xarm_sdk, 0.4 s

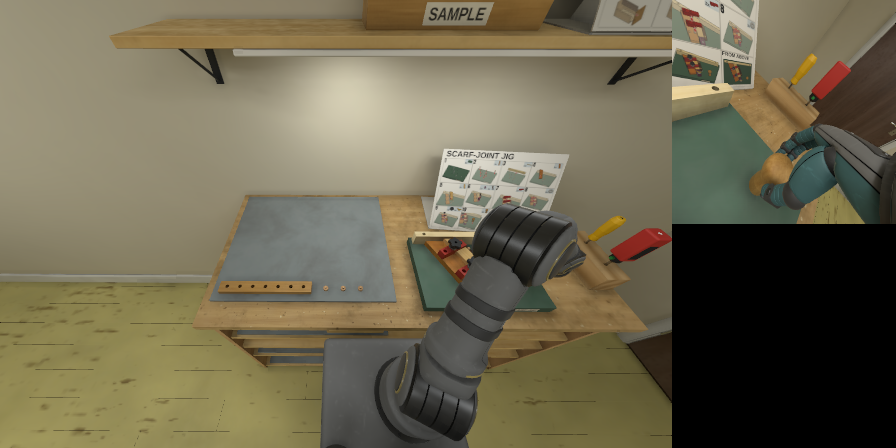R 345 -423 952, 14 2 -99, 16 -99 0, 35, tips 13 15 104, 20 62 106, 5 63 105. Base. Head 0 49. Camera 18 158 1544, 66 0 -75, 0 -100 0
arm.set_servo_cartesian([344.8, -423.3, 952.3, 179.9, -8.1, 9.0])
arm.set_gripper_position(366)
arm.move_thumb(13.3, 15.2, 104.1)
arm.move_index(20.4, 62.5, 105.7)
arm.move_middle(5.3, 62.6, 104.9)
base.move(0.0, 0.0, 0.0)
head.move(0.0, 48.6)

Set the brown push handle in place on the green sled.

arm.set_servo_cartesian([345.8, -425.1, 954.1, 185.6, 0.1, 23.4])
arm.set_gripper_position(510)
arm.move_thumb(13.2, 8.9, 104.1)
arm.move_index(19.5, 71.2, 105.6)
arm.move_middle(5.3, 69.4, 104.9)
